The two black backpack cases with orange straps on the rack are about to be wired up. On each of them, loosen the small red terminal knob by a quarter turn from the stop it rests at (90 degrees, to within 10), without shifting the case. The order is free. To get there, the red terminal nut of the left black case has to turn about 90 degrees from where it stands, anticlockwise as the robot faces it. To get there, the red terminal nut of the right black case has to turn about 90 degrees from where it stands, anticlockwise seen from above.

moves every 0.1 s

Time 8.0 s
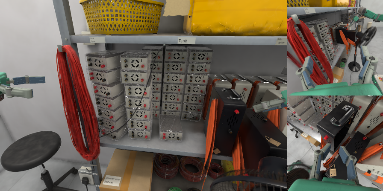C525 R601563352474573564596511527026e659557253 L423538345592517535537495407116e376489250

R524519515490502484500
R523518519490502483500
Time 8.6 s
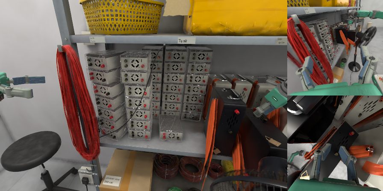C525 R616575367504589546596484523026e655542269 L423538345592518535537495407116e376489249

R510504528498502494500
R506502521500501497500
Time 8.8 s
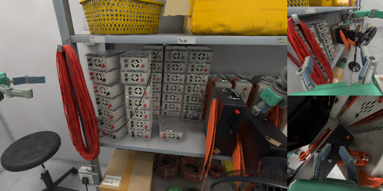C525 R619577373508589544595480523026e652538273 L423538345592518535537495407116e376489249

R503500515
R501499507
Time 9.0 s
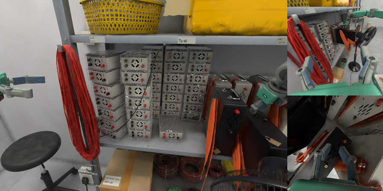C525 R620578377509589544595479522026e651536276 L423538345592517535537495407116e376489249

hold
R499497499
hold
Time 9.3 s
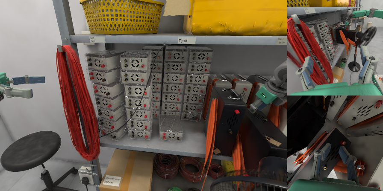C525 R620578377509589544595479522026e650536276 L423538344592517535537495407116e376489249

hold
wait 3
R499496497
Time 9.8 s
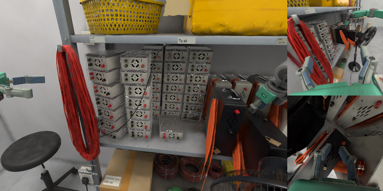C525 R620578377509589544595479522026e651536276 L423538344592517535537495407116e376489249

hold
hold
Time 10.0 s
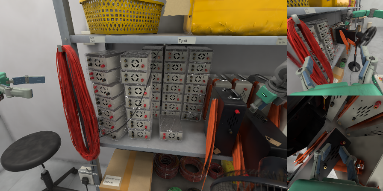C525 R620577377509589544595479522026e651536276 L423538344592517535537495407116e376489249

hold
R501498505498500499500
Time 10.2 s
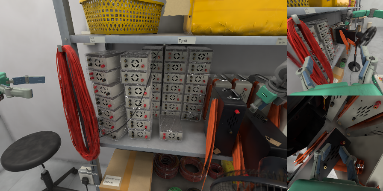C525 R620577377509589544595479522026e651536276 L423538344592517535537495407116e376489249

R504497511495500499500
R507497513492500500500
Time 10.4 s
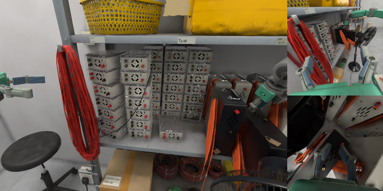C525 R620577380510590541595479523026e649534279 L423538345592517535537495407116e376489249

R509499511491500502500
R510501508490500502500
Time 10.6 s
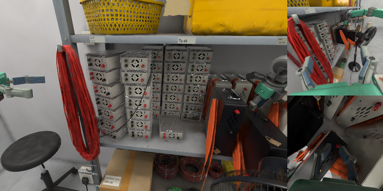C525 R623577382509593535595482524026e646531283 L423538345592517535537495407116e376489249

R508501505488500502500
R505502502487501503500
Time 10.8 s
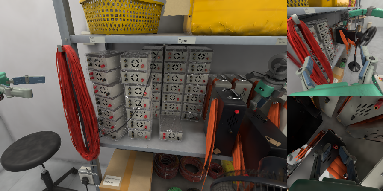C525 R625578384507596527596486526026e643529287 L423538344592518535537495407116e376489249

R502503500488500503500
R501503499488500503500
